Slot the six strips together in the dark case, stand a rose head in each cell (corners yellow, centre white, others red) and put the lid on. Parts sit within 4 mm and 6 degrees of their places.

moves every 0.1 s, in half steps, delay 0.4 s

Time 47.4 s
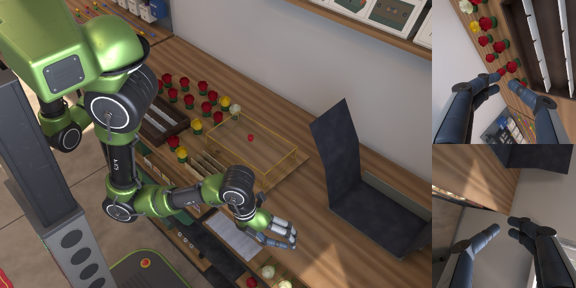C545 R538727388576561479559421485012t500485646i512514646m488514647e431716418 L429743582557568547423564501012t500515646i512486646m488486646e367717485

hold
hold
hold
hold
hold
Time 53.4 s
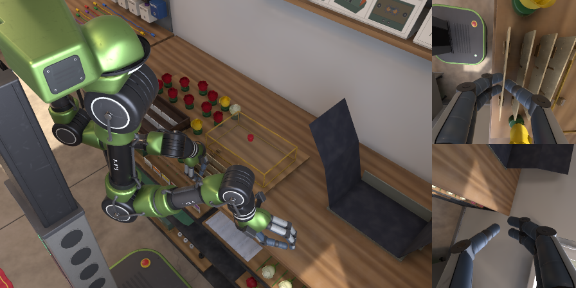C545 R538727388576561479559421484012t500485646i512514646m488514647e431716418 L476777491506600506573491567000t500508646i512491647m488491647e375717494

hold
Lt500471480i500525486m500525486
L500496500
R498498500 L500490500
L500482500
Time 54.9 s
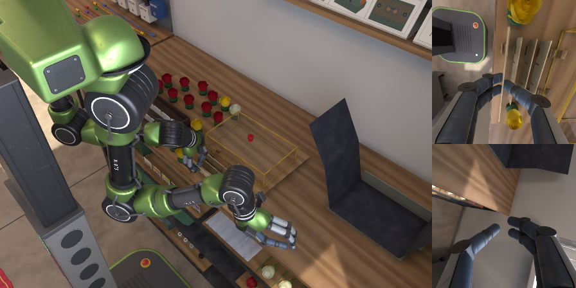C545 R538727388576561479559421484012t500485646i512514646m488514647e431716418 L475764492507600506572491568000t500505644i512493646m488492646e374717495

L412502628492440499500
L414504629492436499500
L414504629492432499500
L414506631492430501500
L414504631491430503500
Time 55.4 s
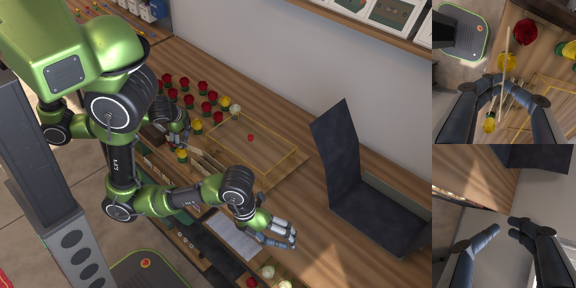C545 R538727389576561479559421485012t500485646i512514646m488514647e431716418 L460757515507600503551494586000t500505644i512493646m488492646e362717494

L414504631491430503500t500472481i500525485m500525485
L414504631491430503500
L413504633493432503500
L413504633493434503500
L413504633493440505500
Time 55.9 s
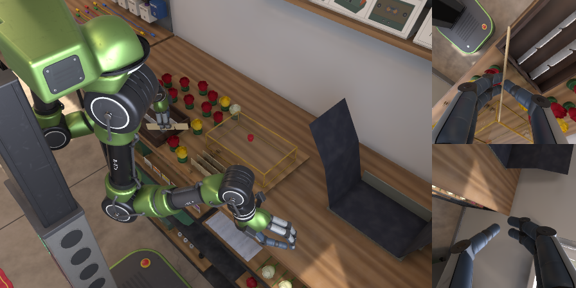C545 R538727388576561479559421484012t500485646i512514646m488514647e431716418 L442758542507600499505501600000t500505644i512493646m488492646e361716489

L414504631493444505500
L416508627495450505500
L422514616497458504500
L437520594497470504500
L456524566499480504500
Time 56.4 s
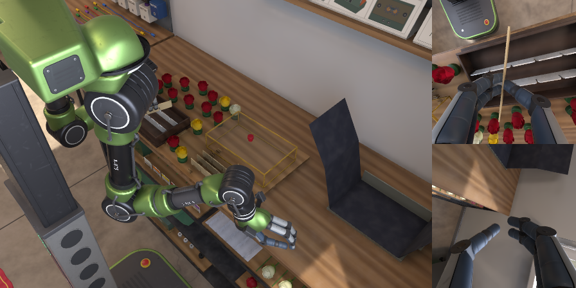C545 R538727388576561479559421484012t500485646i512514646m488514647e431716418 L425759570507600495458508591000t500505644i512493646m488493646e372717493

L474522539
hold
L495506505
hold
hold
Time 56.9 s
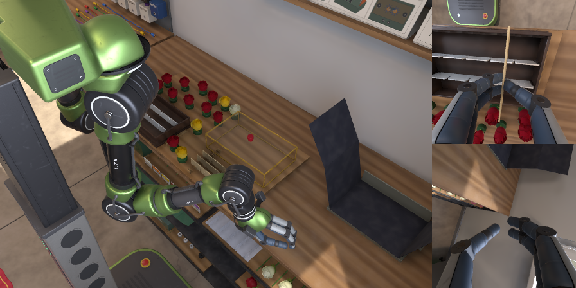C545 R538727389576561479559421485012t500485646i512514646m488514647e431716418 L410762593507600493435510575000t500505644i512493646m488493646e379717507

hold
L498500500
L496504499498498498500
L496506499
L496510499
L498512498
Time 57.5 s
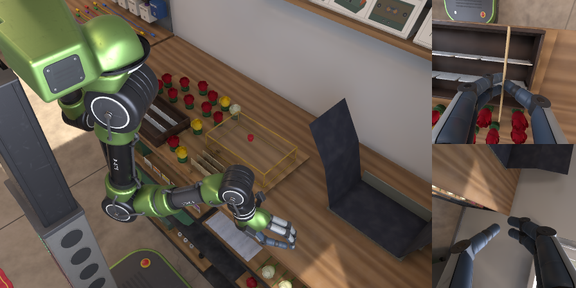C545 R538727389576561479559421485012t500485646i512514646m488514647e431716418 L409764595506600494433509574000t500505644i512493646m488493646e380716508

L498514498t500472482m500526485
L498514498
L498514498
L498512498
L498512498
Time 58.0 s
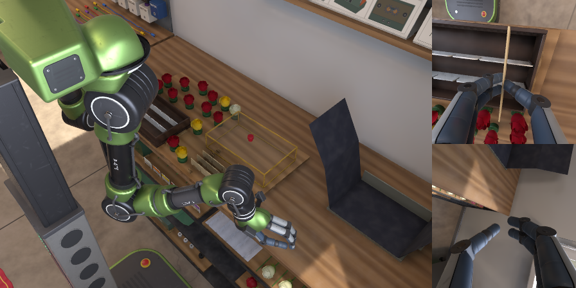C545 R538727389576561479559421485012t500485646i512514646m488514647e431716418 L409766595507600493432510573000t500505644i512493646m488493646e380716508

L498512500
L498514500
L500514500
L500514498
L500514498
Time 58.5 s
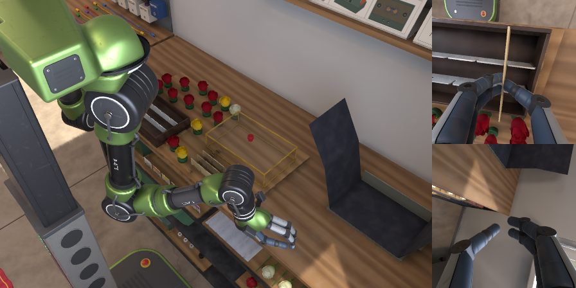C545 R538727389576561479559421485012t500485646i512514646m488514647e431716418 L409769595507600493432510573000t500505644i512493646m488493646e380716508

L498514498
L498512498
L498512498
L498514498
L498512500t500473483i500526484
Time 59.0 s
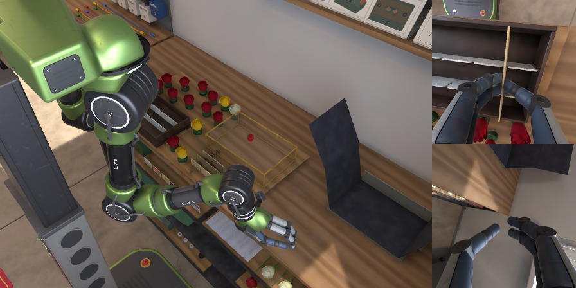C545 R538727389576561479559421485012t500485646i512514646m488514647e431716418 L409772595507600493432510573000t500505644i512493646m488493646e380716508

L498508500
hold
hold
hold
Lt500481490i500518491m500518491
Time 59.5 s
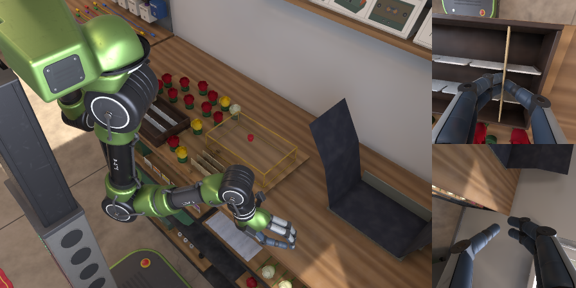C545 R538727389576561479559421485012t500485646i512514646m488514647e431716418 L408775595507600493432510573000t500505644i512493646m488493646e380716508

Lt500495498i500504498m500505498
Lt500501500i500499500m500499500
Lt500502500i500498500m500498500
Lt500503500i500497500m500497500
Lt500506500i500496500m500496500
Lt500507500i500496500m500496500
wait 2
L500498498t500501501
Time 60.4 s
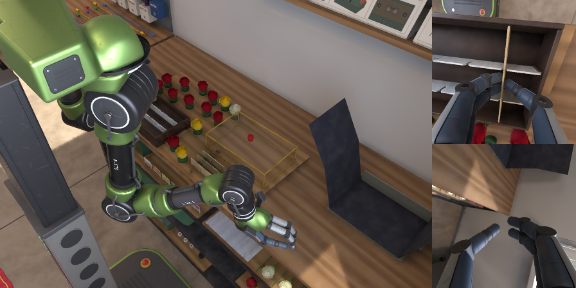C545 R538727389576561479559421485012t500485646i512514646m488514647e431716418 L408776595507600493432510573003t500509645i512489646m488489646e380716508

hold
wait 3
L498490498
L501472494500502500500
L511452483500504500500
L528440460502512498500
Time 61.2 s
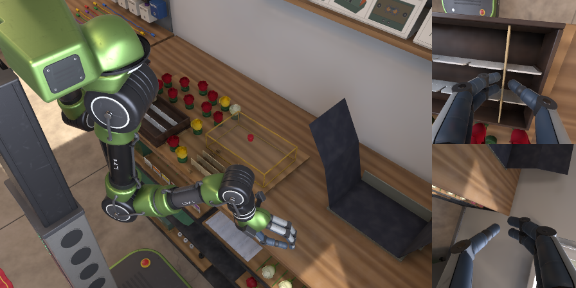C545 R538727389576561479559421485012t500485646i512514646m488514647e431716418 L409776595507600493432510573012t500515646i512486646m488486646e380716508

L548440434504520499500
L567454405504530499500
L582470387507540497500
L587484376507550497500
L590490374507558497500
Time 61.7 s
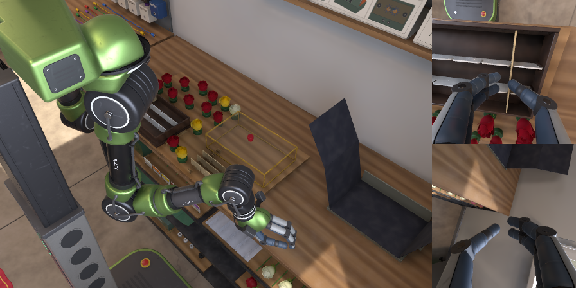C545 R538727389576561479559421485012t500485646i512514646m488514647e431716418 L411768591507600493435509576012t500515646i512486646m488486646e379717506

L592494372507562497500
L592494372509566497500
L592496372509570495500
L592496372509572497500
L592496372509572497500
